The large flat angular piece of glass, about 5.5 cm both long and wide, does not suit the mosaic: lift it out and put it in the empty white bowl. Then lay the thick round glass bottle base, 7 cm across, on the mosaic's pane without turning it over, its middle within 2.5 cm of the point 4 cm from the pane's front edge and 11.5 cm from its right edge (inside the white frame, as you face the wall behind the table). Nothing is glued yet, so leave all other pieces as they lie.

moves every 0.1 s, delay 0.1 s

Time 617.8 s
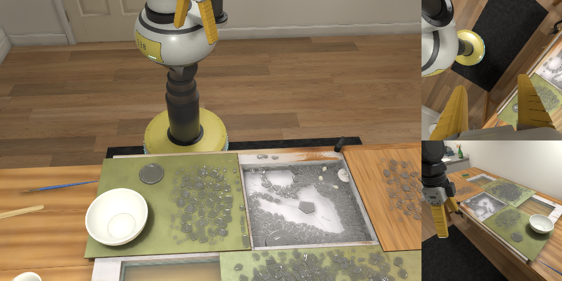C549 R490635471500600500574500433111e460516558

hold
R500502500
R500508500e500508500
R500516500e500517500
R500523500e500522499
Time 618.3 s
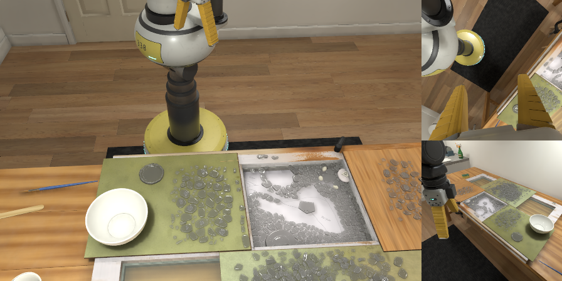C549 R490638471500600500574500433111e460517558

R500526500e501521496
R500525500e501521497
R500522500e500521499
R500519500e500521501
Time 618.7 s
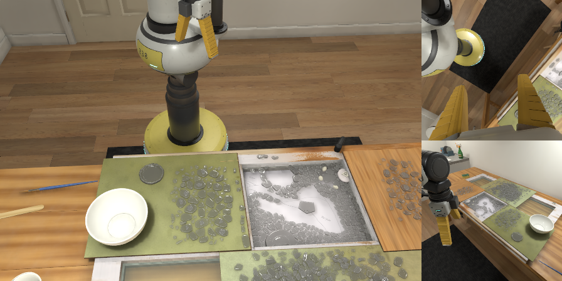C549 R490648471500600500574500433111e461526557

R500521500e500521500
R500521500e500521501
R500520500e500521501
R500516500e498521504
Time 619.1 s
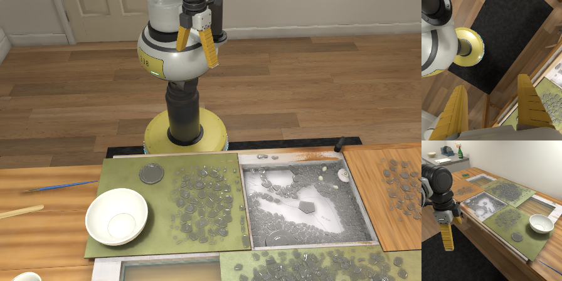C549 R490657471500600500574500433111e461535557

R500509500e498516506
hold
hold
hold
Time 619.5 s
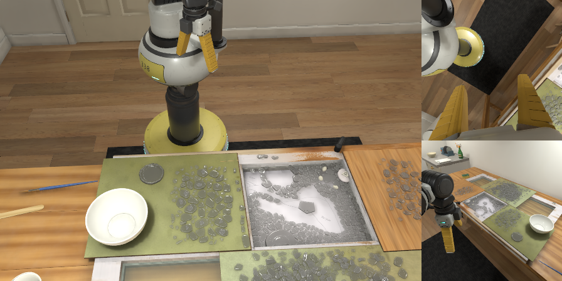C549 R490660471500600500574500433111e460541559

hold
R501501499
R505502492
R510504482
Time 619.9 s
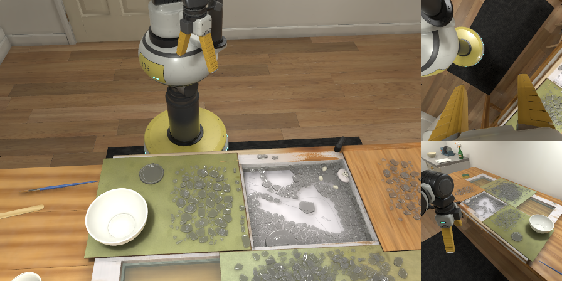C549 R491660471500600500574500433111e460541558

R517506469
R522508459
R526509453499499500500
R529509450498497501491
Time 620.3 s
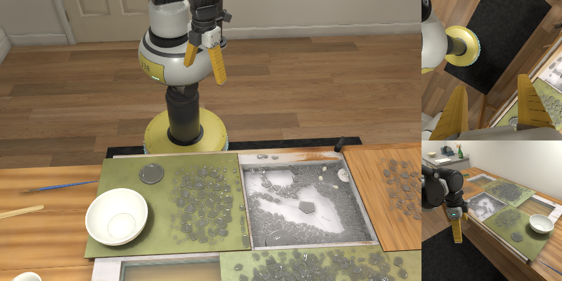C549 R497662459500600500574500433111e465541544

R530509451496495502500
R530509452494494502481
R532509451493493502500
R532509452493492502472
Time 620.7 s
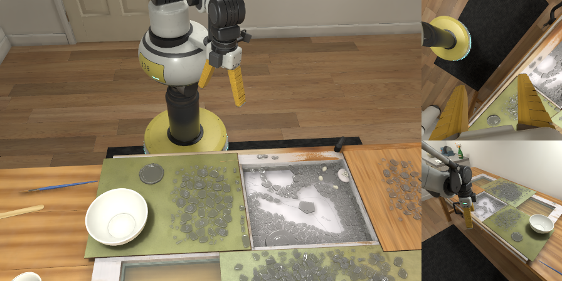C549 R511667436497600495579499438108e475546524

R533509454492491503500
R534509453491490503491
R535509455491490503500
R536509456491490504490
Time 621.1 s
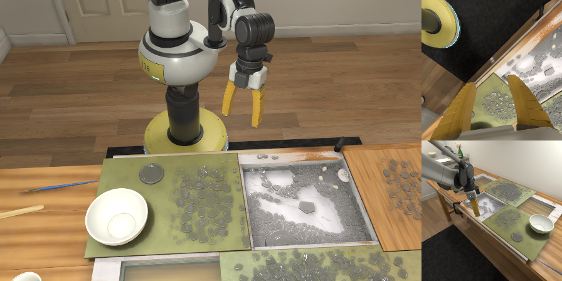C549 R525671416493599484586498449074e484553510

R538509457491490504500
R539509458491489503493
R539509458491490503500
R540511459491490503500
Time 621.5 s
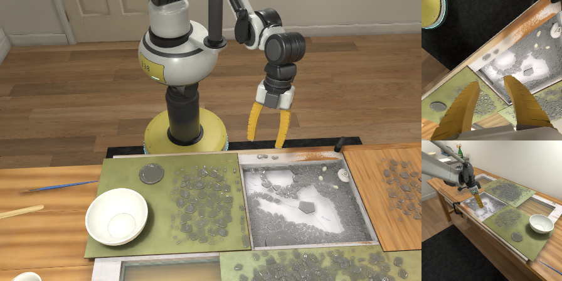C549 R540675398491596472593498463058e494563499

R540513459492491503500
R539516458493491503500
R535520459493493502500
R532525459494494501500
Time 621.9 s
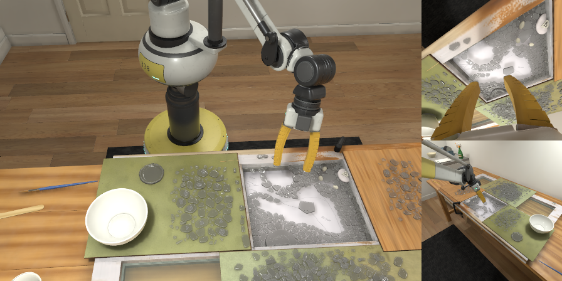C549 R557681381490592462597500474058e505578490

R524530463496496501500
R517532467
R509529475
R503521484499499499500
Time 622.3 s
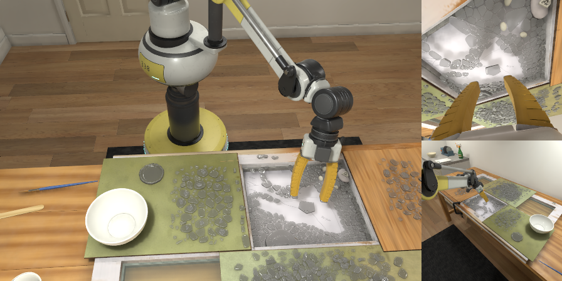C549 R566694366490590459598501478058e512600480

R500510493
hold
hold
hold
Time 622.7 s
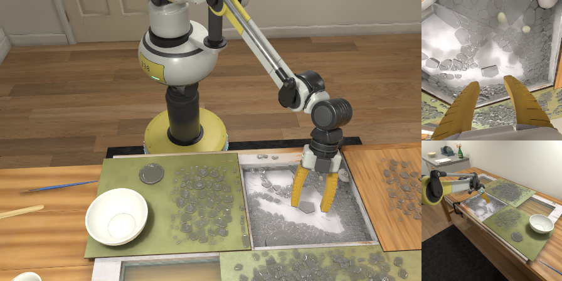C549 R566698363491590458598500479058e513607477

hold
R501506500
R502511500
R502514500
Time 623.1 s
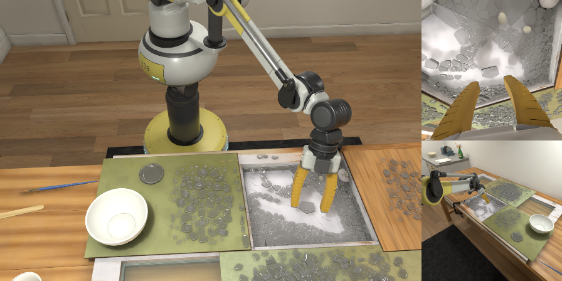C549 R566699363491590458598500479058e513608477

R501512500
R500509500
R500507500
hold
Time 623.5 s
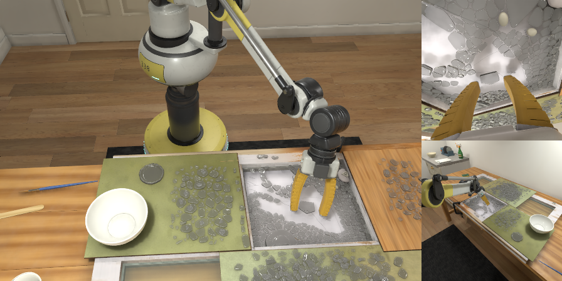C549 R567704363491590457598500479058e514611477

R500504501500500500497
R500503500500500500496
R500503500500500500508
hold
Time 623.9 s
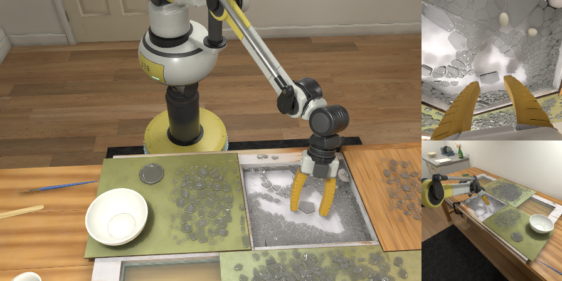C549 R567704363491590457598500479056e514611477

hold
R501504500
hold
hold
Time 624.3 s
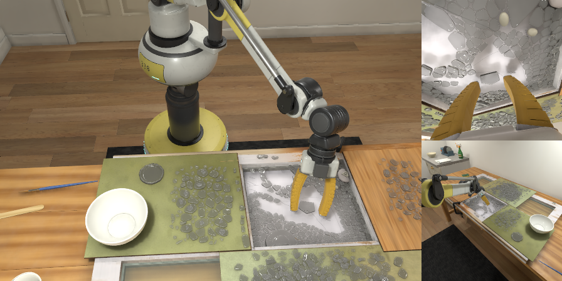C549 R567704363491590457598500479057e514611477

hold
R501503500501500500490
R501503500501500500490
R501503500500500500490
hold
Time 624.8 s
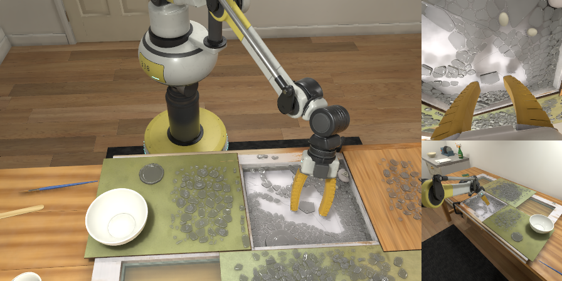C549 R567704363491590458598500479057e514611477

R500504500500500500490
R500504500501500500490
R499504500501500500490
hold
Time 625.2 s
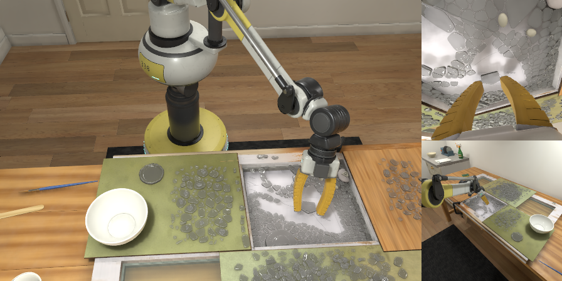C549 R567704363491590457598500479040e514611477

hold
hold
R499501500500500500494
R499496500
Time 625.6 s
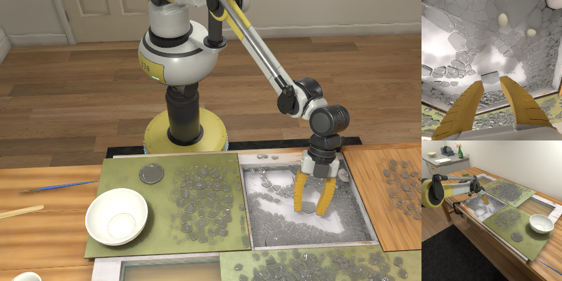C549 R567704363491590458598500479039e514611477

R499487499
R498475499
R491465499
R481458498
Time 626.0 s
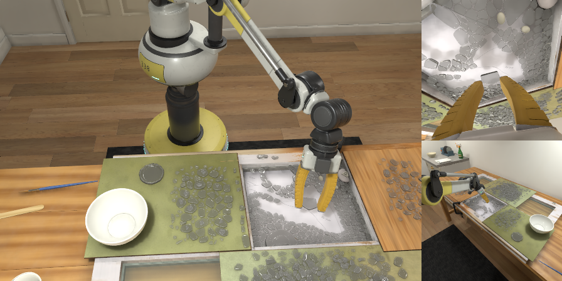C549 R566697363491590458598500479040e513607477

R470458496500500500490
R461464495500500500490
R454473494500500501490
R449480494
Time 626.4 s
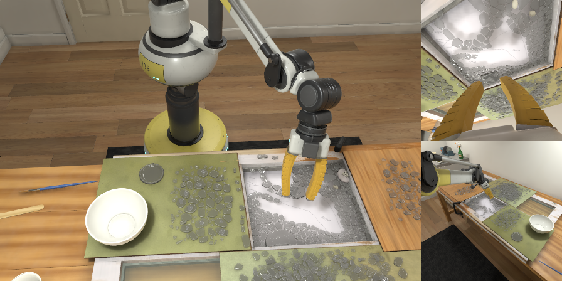C549 R553680361491590458598500480040e506593480

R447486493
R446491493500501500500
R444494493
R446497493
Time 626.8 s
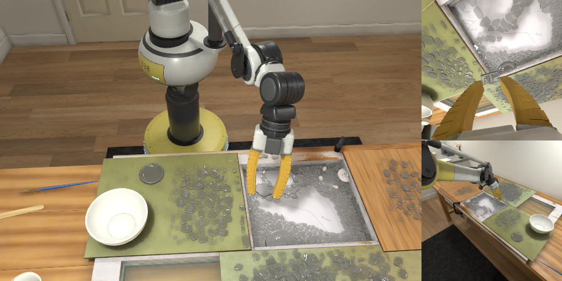C549 R530675359491590457598499479040e495582481

R445498492
R444499493
R444500493
R444500493
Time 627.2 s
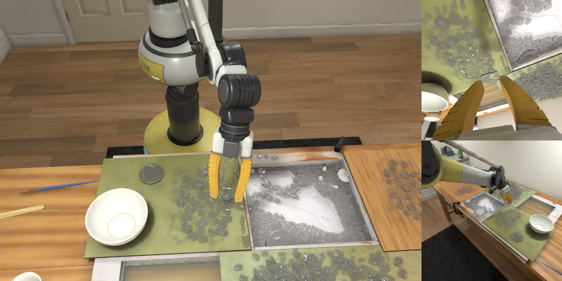C549 R507674356491590457598500479037e485577481

R446500493500500500508
R444500493
R444500493
R445500493
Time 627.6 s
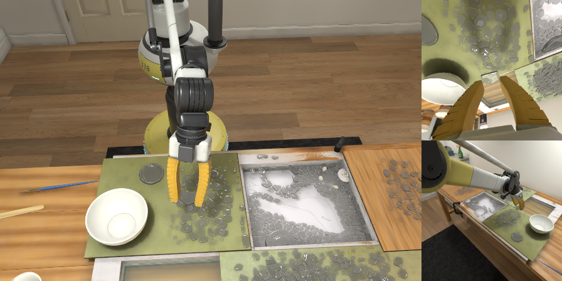C549 R484674353492590457598499479038e475575481

R445500493
R444500493
R445502493
R448505493
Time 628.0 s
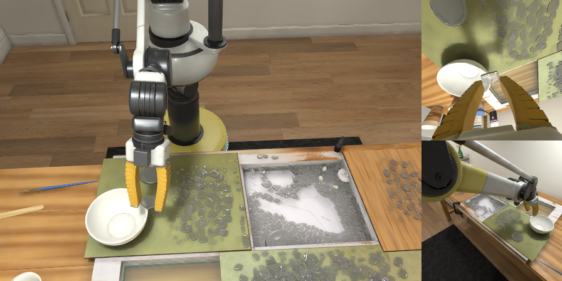C549 R460674350492590458598499479038e465575479

R458507494
R471507496
R483505498
R493502499500500501500
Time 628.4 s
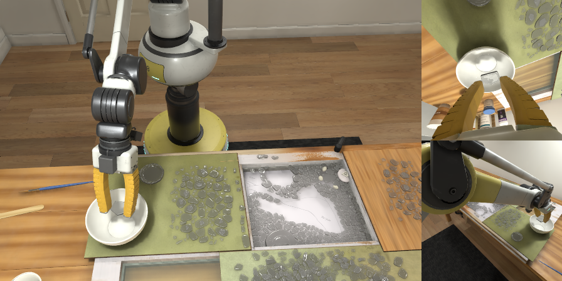C549 R445677348492590457598499479038e458578477

hold
hold
hold
hold
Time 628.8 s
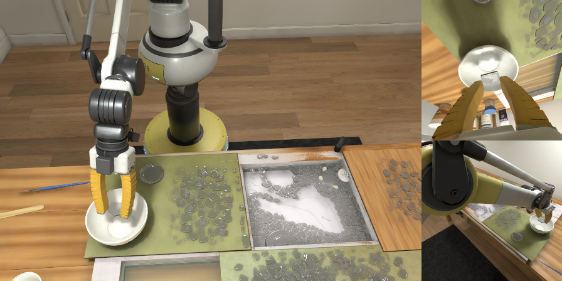C549 R444677348491590458598500479038e457578477

R501507500
R501515500
R500526500
R500532500
R500530500
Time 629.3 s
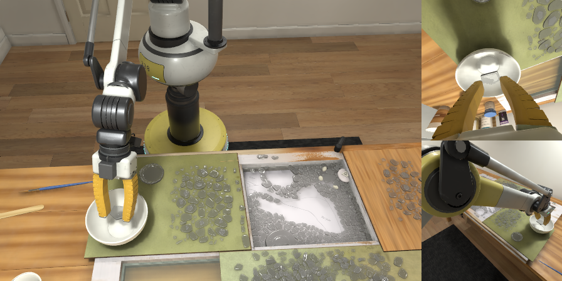C549 R444683348491590457598500479038e457581475

R500524500
R500517500
R500511500500500500513
R500506500
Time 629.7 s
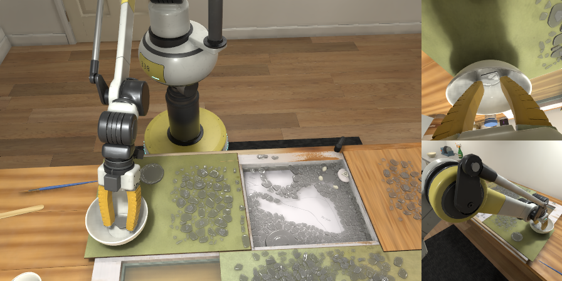C549 R444694348491590457598500479038e457586471

hold
hold
hold
R501502500
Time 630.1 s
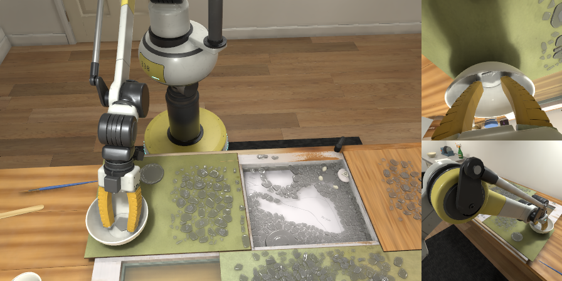C549 R444695348491590457598499479043e457587471

hold
hold
R501492500
R501481500
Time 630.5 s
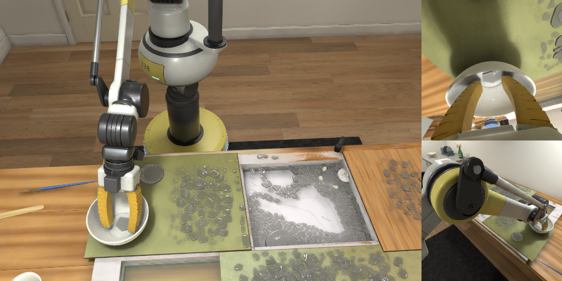C549 R444695348491590457598499479047e457587471

R502466503
R503457509501500500505
R507461521503499500500
R512470534506496500520
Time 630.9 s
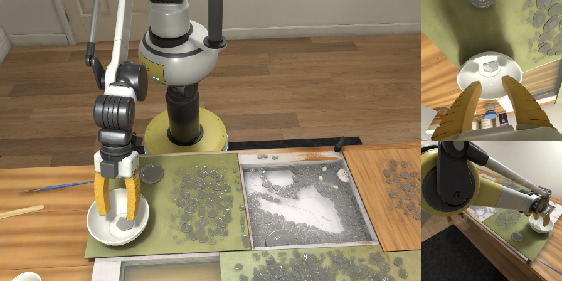C549 R445680351491590458598500479049e457579476

R515483545511494499500
R517494551515492499533
R517500551517490499500
R518502551518490499503
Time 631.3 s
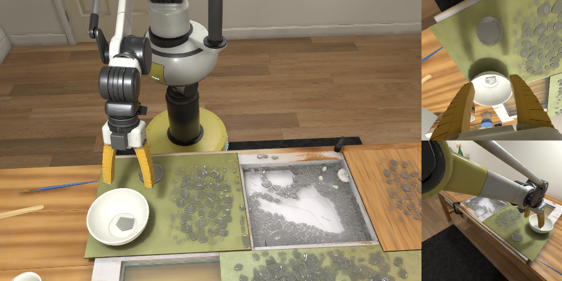C549 R451674369495596472599502489082e459568485

R517508549517491498500
R515517543516492498500
R510530530513493499500
R506540518510495499500
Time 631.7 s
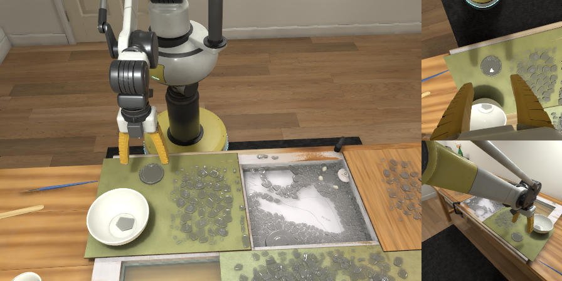C549 R458679388499600493600501502085e461565489

R502537507
R500527502
R500513501501500500500
hold
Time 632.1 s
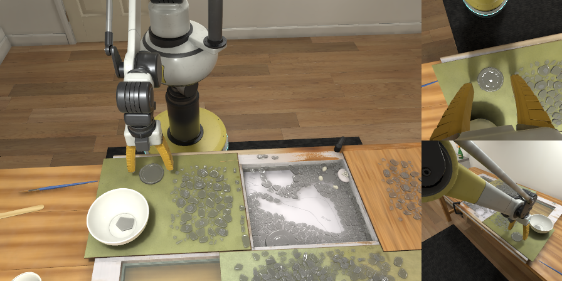C549 R459692391500600499600500505085e461571483

hold
hold
R500508500
R499514500
R499515500
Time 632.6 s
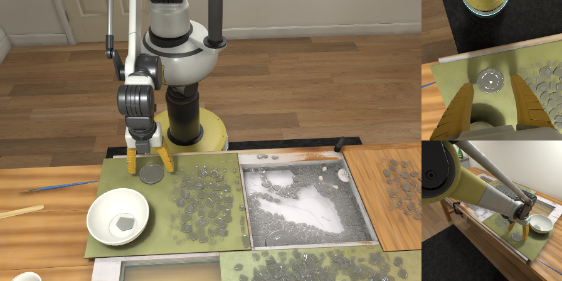C549 R459695391500600500600500505085e461572482

R499510501
R500505501
hold
hold
